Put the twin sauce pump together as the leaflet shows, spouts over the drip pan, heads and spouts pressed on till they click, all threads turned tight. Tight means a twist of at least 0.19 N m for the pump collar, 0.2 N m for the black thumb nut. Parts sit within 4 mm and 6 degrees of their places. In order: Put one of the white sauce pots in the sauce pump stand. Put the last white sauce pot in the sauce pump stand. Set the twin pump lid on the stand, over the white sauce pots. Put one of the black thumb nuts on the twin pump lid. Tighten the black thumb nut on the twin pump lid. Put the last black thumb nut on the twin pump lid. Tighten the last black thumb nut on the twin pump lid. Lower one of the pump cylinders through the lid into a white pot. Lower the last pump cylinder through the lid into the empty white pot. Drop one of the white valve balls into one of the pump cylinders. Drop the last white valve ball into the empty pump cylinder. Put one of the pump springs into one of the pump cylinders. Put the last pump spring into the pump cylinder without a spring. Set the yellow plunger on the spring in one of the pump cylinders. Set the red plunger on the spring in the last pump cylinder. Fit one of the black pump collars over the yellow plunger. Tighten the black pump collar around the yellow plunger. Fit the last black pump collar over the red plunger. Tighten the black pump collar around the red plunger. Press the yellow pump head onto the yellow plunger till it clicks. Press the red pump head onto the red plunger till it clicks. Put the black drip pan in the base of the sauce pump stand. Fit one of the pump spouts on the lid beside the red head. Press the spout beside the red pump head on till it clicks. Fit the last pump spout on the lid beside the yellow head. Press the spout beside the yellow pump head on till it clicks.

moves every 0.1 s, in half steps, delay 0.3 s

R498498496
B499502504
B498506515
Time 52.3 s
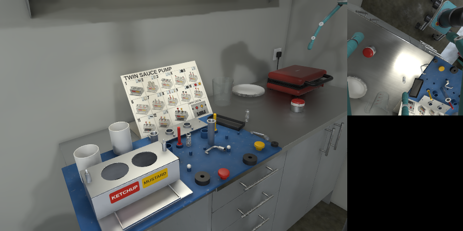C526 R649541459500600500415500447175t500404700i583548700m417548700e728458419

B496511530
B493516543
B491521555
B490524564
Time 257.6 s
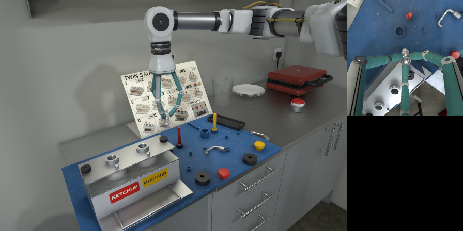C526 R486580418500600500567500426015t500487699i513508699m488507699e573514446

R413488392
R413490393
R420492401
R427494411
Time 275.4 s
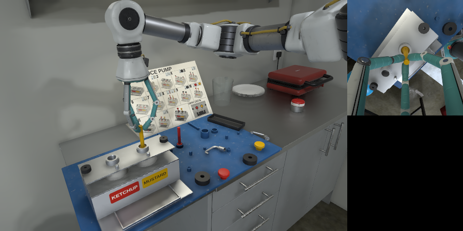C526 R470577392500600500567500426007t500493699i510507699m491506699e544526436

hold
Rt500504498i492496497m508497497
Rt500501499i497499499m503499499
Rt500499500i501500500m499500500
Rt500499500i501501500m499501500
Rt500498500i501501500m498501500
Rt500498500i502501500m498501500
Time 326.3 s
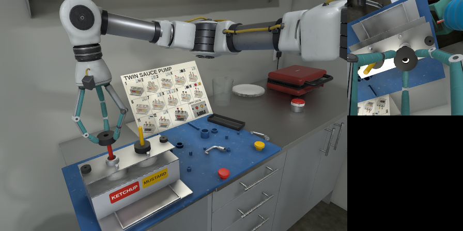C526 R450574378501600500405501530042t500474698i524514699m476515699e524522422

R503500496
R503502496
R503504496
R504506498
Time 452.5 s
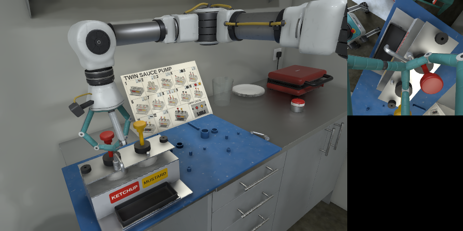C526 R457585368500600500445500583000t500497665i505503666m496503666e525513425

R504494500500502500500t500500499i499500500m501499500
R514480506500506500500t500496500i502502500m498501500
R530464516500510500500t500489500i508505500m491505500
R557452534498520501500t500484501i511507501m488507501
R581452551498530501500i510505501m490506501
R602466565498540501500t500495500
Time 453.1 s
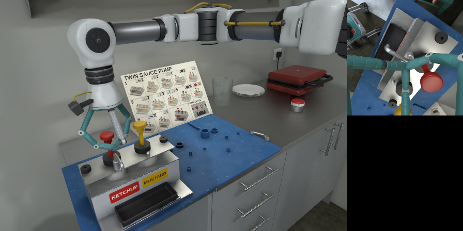C526 R457584369500600500446500584000t500495666i506504667m495504668e526512425

R613484574499548498500i501500500m499500499
R618502575499550498500t500501500
R617514574499550498500
R616528572499548498500
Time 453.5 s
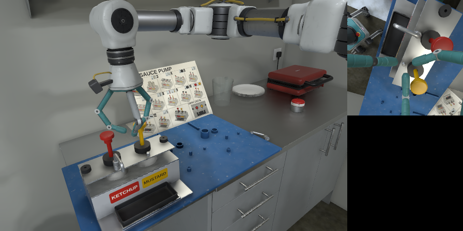C526 R470576377499600499461501592028t500479667i518511668m483511668e539510434

R613538571499548498500i499499500m500499500
R611546570500546500500
R610550568500546500500
R610552568498546501500e656500503
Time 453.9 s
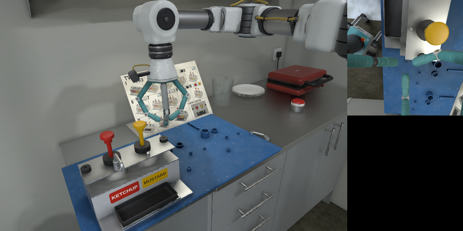C526 R491579391499600498492502600027t500480667i517511668m483511667e564512444

R610552568498546501500e654500490
R608550569498544501500e653500480
R610550568500544500500e648494469
R610552568500546500500e639494460
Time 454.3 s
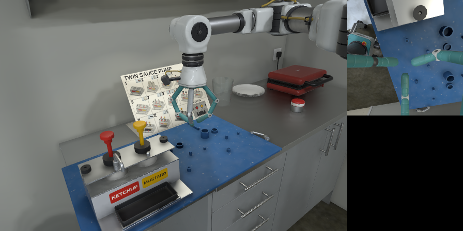C526 R512588405498600498522502598026t500480667i516510668m483510667e592512447

R610552568500546500500
R610552568498546501500
R608552569501546502500e612488442
R609552571501546502500e601496438
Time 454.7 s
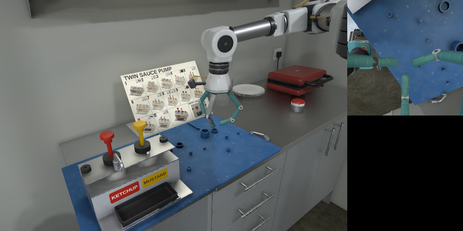C526 R531598418497600498549503587026t500480667i516510668m483510667e619511442

R608552569500546500500e593502440
R608552569498544501500e580508440
R605552568500544500500e567502446
R608554569500546500500e543470461
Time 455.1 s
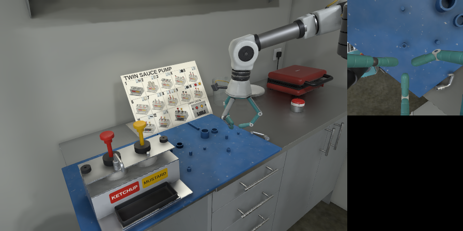C526 R552608431495600499572504569026t500480667i516510668m483510667e640509431

R605550568500546500500e513432482
R599548565501542502500e490422498
R587544557501538502500e478436509
R564538544503526501500e479462511
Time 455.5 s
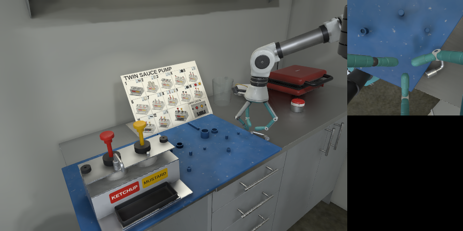C526 R572618444494600499589505546026t500480667i516510668m483510667e653508421

R543532528502514499500e484492512
R520520513e493508508
R506508504500502500500e496510506
hold
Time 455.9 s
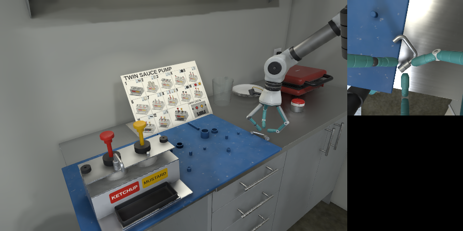C526 R588627455494600500597506523026t500480667i516510668m483510667e651495421

hold
hold
hold
hold
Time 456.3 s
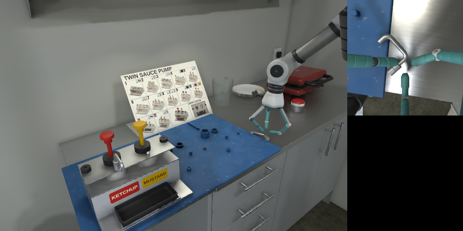C526 R591630457494600500598506521026t500480667i516510668m483510667e651495421

R496498497
R494498496
hold
hold
R496496497
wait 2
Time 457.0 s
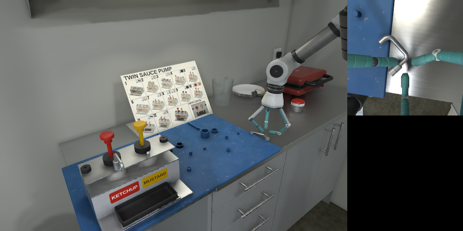C526 R591630457494600501598506521026t500480667i516510668m483510667e650495422

R496506497
R498514496
R498522496
R498526496
R497522499
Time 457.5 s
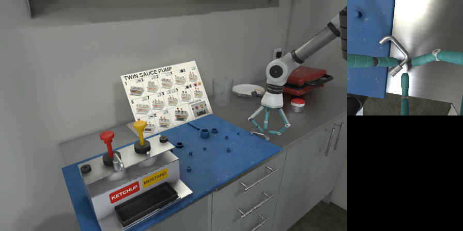C526 R590631457494600501598506521026t500480667i516510668m483510667e650495422

R499516498
R499508498
R498502496
hold
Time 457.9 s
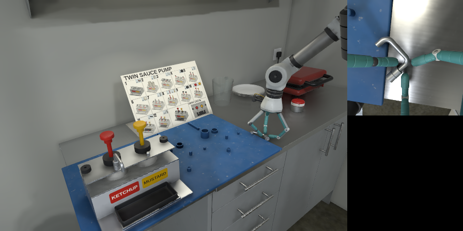C526 R590635457494600500598506521026t500480667i516510668m483510667e649497424

hold
Rt500504501i496497500m504498500
hold
Rt500505500i495497500m504498500
Rt500506500i495498500m504497500
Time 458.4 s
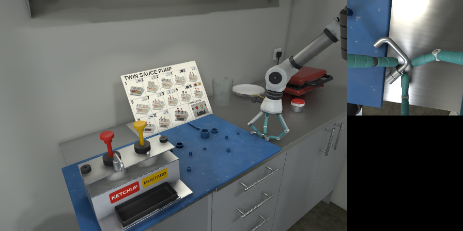C526 R590636457494600501598506521026t500480667i516510668m483510667e648498424

Rt500505500i495498500m504497500
Rt500505500i499499500m504498500
Rt500499499m504498500
R498500496t500503498i497497498m502499499
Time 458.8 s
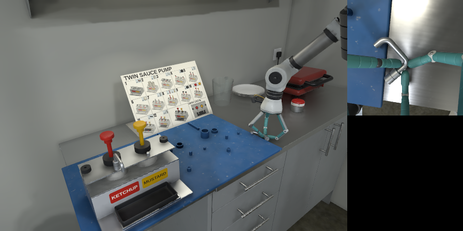C526 R590636457494600501598506521011t500488668i510506668m489506667e648498424

Rt500506496i492495495m505497496
Rt500510495i490494494m507495495
Rm507495495
Rt500507496
Ri491493494
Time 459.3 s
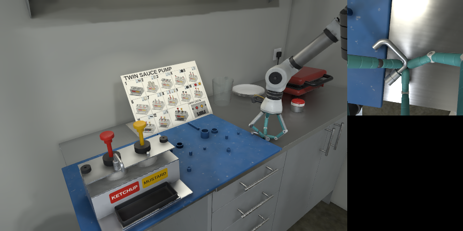C526 R590636456494600501598506521008t500489667i509506668m492505667e648498424

R497500499m506494496
hold
R498502496
R498500496
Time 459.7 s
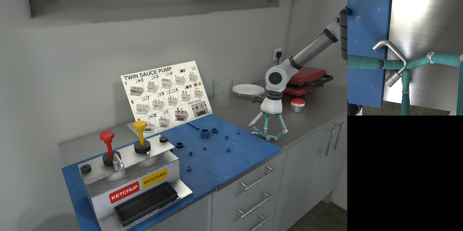C526 R590636456494600501598506521006t500490666i508506667m493505666e648498424

hold
hold
hold
R499496498
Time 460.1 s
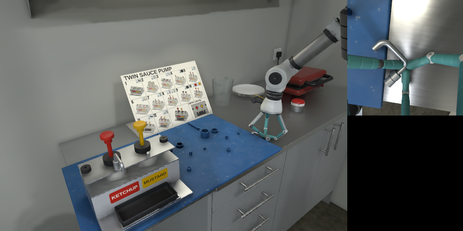C526 R590637456494600501598506521005t500490666i507506667m493505666e648498424

R499494498
R496488497
R496482497
R498476496
R498470496
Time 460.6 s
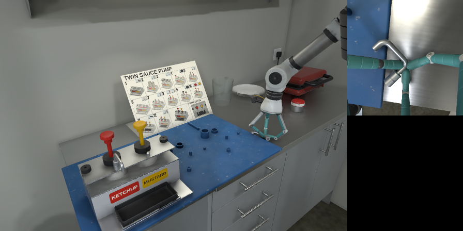C526 R590636457494600501598506521005t500490666i507506667m493505666e648498424

R498468496t500506497i492492493m505493496
R499468498
R497474499
R499480498
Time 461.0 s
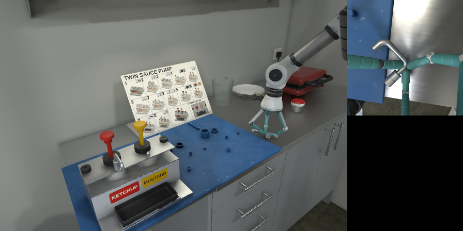C526 R590633456494600501598506521005t500490666i507506667m493505666e649496423

hold
hold
hold
R496492496
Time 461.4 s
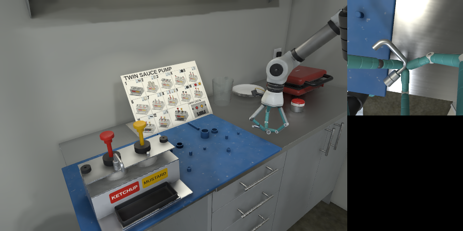C526 R590628457494600501598506521005t500490666i507505667m493505666e650493422

R491488496497502499500
R486484494492502497500
R477480494485502496500
R469478491479502495500
R461474488472504494500
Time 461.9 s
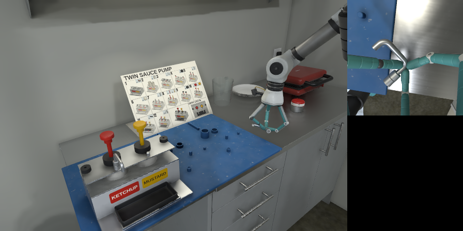C526 R590627456494600500598506521005t500490666i507505667m493505666e650492421

R448466481462504492500e454534543
R434456470454504492500
R420448460445502496500
R412440450439502499500
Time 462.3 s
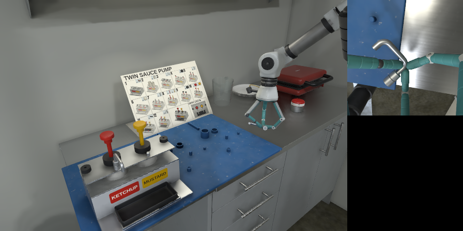C526 R586624454497599488598505518005t500490666i507505667m493505666e646493425

R411436442437502500500t500506498i493492493m504494497
R412436436436500501500
R414438431436502501500e418554541
R416440430436504501500e413550537
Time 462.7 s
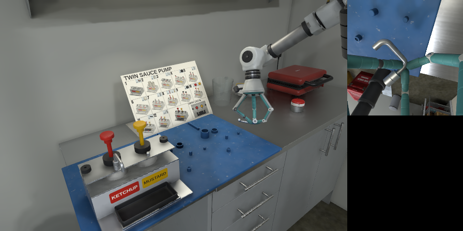C526 R572614446499590457599508514005t500490666i507505667m493504666e635500433

R415444428435506499500e411546533
R415448428436508498500
R409452429440510496500
R406458428443512493500e389518524
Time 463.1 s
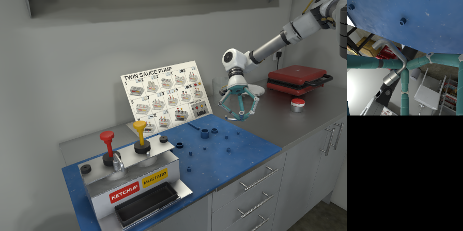C526 R556602432498565424599513508006t500489667i507505667m492504666e622507441

R404462427445512492500e380510520
R404464427446512491500e385518512
R404460427446512491500e396532507
R409452429446510491500
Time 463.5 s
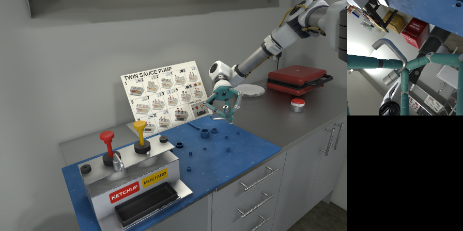C526 R539590418494532405599512498006t500489667i507505667m492504666e605513445

R412442432444510490500
R418432434442510491500
R427422438437508491500
R437414444436506492500t500507497i493491492m504494497
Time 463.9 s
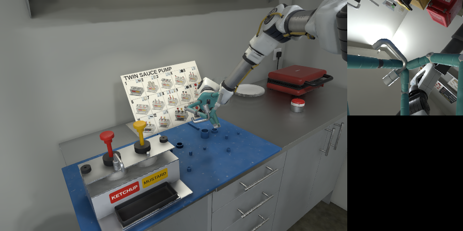C526 R521581406489499401599504489006t500489667i507505667m492504666e587517447

R451410451431504492500
R464410455428504494500
R478418460426502495500e468534489
R488428466428502494500
